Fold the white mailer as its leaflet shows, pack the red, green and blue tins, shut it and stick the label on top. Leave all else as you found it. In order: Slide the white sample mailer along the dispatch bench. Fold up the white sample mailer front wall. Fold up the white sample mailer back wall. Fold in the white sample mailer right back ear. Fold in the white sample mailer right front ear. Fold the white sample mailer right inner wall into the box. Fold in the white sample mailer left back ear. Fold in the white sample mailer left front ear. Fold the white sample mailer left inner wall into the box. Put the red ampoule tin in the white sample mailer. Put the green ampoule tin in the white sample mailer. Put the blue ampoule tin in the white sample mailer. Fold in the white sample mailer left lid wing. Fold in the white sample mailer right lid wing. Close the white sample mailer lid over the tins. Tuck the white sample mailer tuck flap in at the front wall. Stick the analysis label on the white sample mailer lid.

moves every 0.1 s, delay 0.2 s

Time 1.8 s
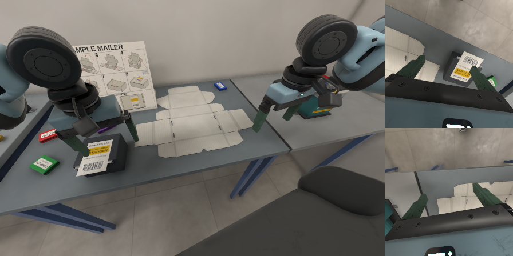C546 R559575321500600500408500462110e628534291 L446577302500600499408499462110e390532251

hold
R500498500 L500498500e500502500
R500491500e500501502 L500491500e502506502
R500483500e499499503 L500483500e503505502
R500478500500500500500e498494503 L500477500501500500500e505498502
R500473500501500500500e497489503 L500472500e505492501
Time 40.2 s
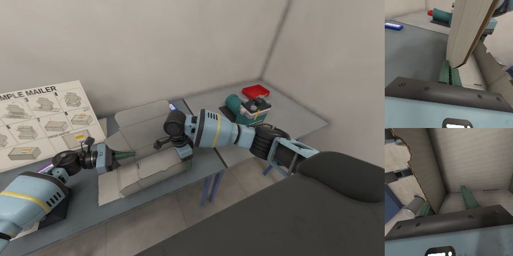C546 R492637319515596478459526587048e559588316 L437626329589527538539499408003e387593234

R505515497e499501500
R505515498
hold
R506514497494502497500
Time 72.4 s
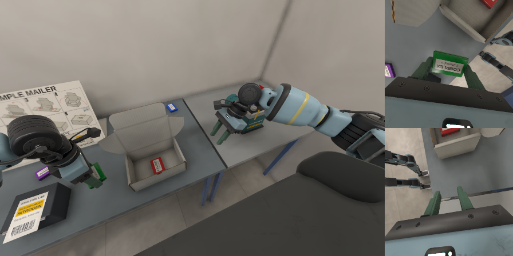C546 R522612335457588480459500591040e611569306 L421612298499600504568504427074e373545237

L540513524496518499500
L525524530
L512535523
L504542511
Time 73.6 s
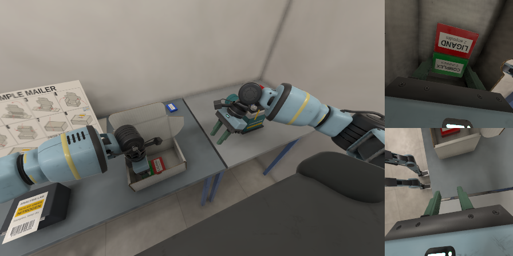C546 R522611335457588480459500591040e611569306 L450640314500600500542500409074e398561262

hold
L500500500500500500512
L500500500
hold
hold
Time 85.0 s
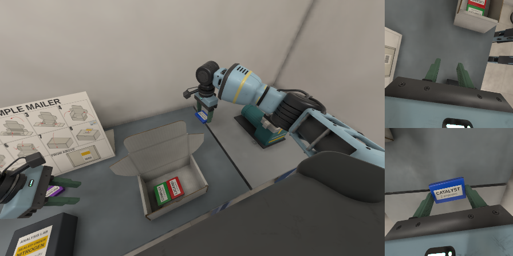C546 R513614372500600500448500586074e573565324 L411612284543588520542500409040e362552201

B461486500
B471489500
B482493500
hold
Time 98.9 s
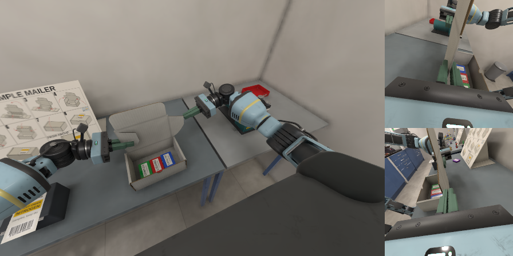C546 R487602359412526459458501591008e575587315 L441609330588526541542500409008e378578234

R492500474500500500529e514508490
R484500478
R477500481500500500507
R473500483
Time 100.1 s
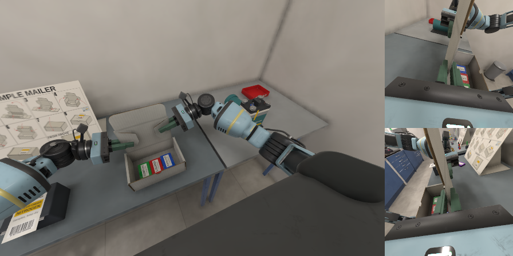C546 R465602341412526459458500591009e569594311 L440610330588526540541500409008e378578235

R498500503
hold
hold
R501501497507501504500 L504501495506500503512
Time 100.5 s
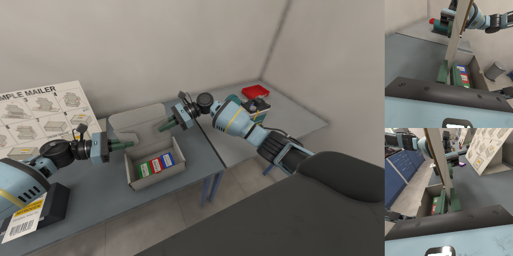C546 R464602341413526458457501590009e568594312 L440610330588526540542500409008e378578235

R503501492514501507500 L507502490514500506500
R505502489517502508500 L508503488517500508500
R506503489518502508500 L504502491517499508500
R506505490518501508500e519510489 L504503492517499508500
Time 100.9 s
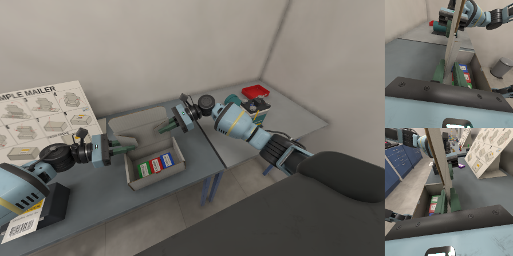C546 R465603338411526462458483589009e572597309 L442611327586525544541518410021e377580230

R506506490518501508500e517509489 L504504492517500508500
R506507491517501508500 L504504493517500508500
R505507492516501508500 L502504492516500507521
R503505495510501505500 L495504487510500504500e496504484
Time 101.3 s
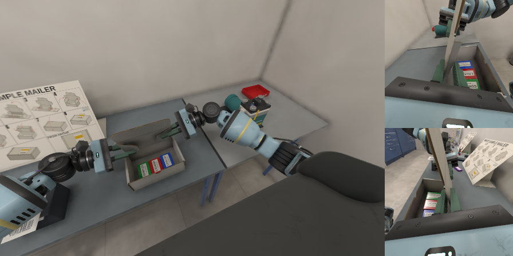C546 R468604333408524469461456581009e579601304 L444612324583524551538544418021e376584224

L485502482504500502525
L473497479
R501502500502500501500 L468492477500499500504
R502504497506500503500 L473482479498497504500
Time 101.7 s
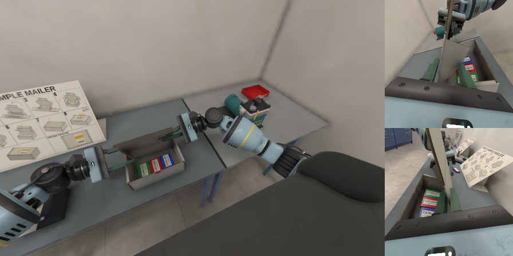C546 R468605332407523472464448577009e581602302 L438613317582522553535553423046e373584215

R503506494511500506500 L483473482495495509506
R504507494513500506500 L493469487493493512500
R504507494511500506500 L501470491493492512500
R503507495510500505500 L504470493493492512507
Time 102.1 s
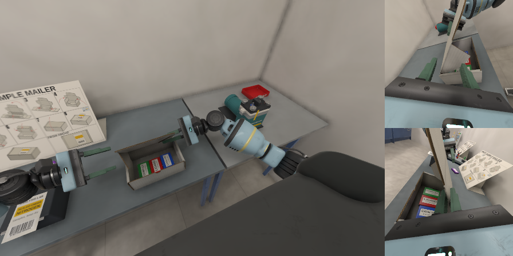C546 R469607330406521474467438571009e582604300 L430604310576532556535552423057e367575207

R502507495510500505500 L504470493493492512500
R503507496510500505500 L504471493493492511500e496458503
R502506496508500504500 L505469493493491512506e498463504
L505464493492490515500
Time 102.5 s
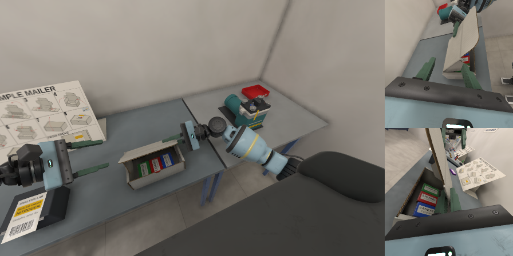C546 R471610328404517477473424559009e584609294 L431590306560552561535551421064e362552205

L504467494493490514500
L502481497496493507500
hold
L499500501499500500500
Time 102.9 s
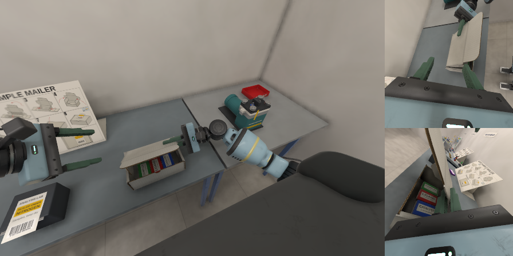C546 R471610327404516478474421556009e584609293 L433577303542566562536550422070e362541208

hold
hold
L519501508497496507500
L538502516493492514500
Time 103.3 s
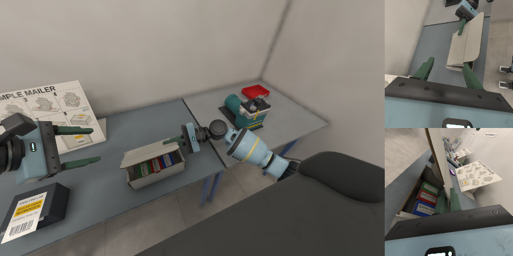C546 R471610327404516478474421556009e584609293 L433577304542567561536550421070e363541209

R501501501 L547502521492489518500e533470580
L546502520493489518500e544469578
L545502519493489517500e555470574
L542505517492490517500e563475565
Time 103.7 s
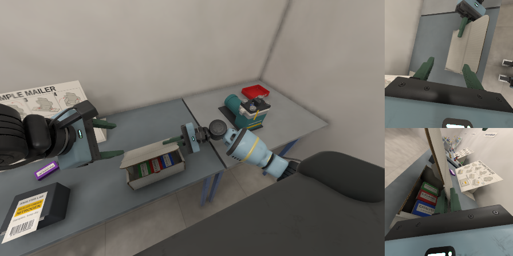C546 R471611327404516478474422556009e584609293 L450578311517580558535550421070e375530239

L538509515494491515500e562480552
L531519510495493511500e551493538
L518529502497497506500e529507523
L508535496e512516512
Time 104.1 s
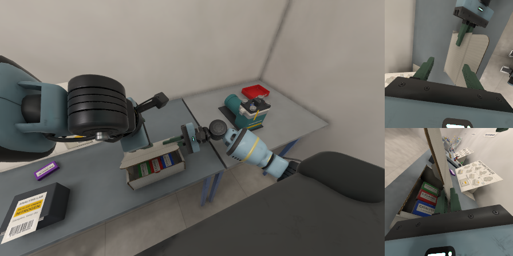C546 R471610327404516478474421556008e584609293 L465581317493586551535550421070e395523258

L503538493500500500500e503522508
L502536495e501520506
L500537500
L497535506
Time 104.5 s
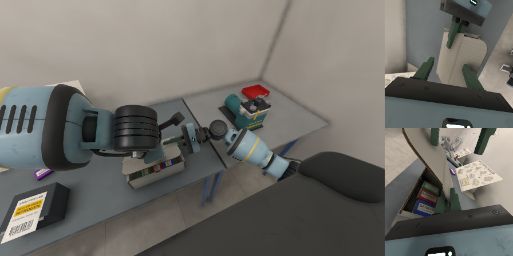C546 R471611327404517478474421555009e585609293 L469595315489586549535550421069e403528265

L495529510
R500497500499500501500 L494523512
R500499499501500502500 L495517509
R501503497504500503500 L498512504
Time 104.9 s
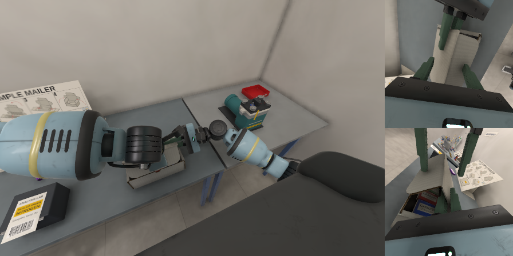C546 R471611327404517478474421555009e585609293 L468608318489587549535549420069e404536267

R502505496506499503500 L499508502
R502505495506499503500 L499507501
R501506496506499503500 L499506501
R501506496506499502500 L499505501
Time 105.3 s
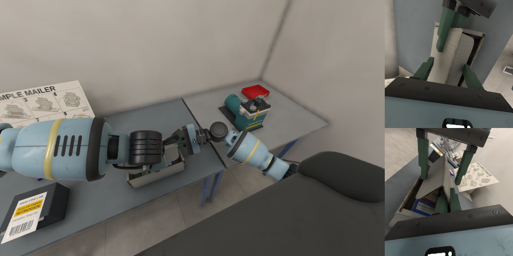C546 R471612326403514480478416549008e585611290 L467613319490587549535549420070e404540268

R502507496506499502500 L500504501
R502507496506499503500 L500503501
R502509496508499503500
R502510496509499504500 L501499499
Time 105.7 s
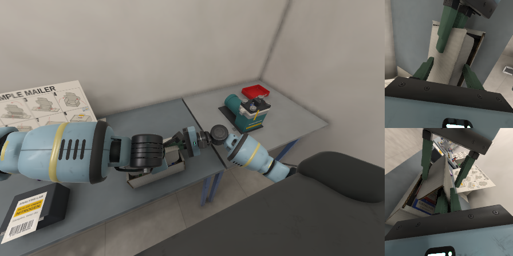C546 R472613326403513481480412543008e585612288 L467615319490587549535549420070e405541268

R502510496509499504500 L503500492
R501510496508499503500 L506502486
R501507497505499502500 L506507486
L505513489
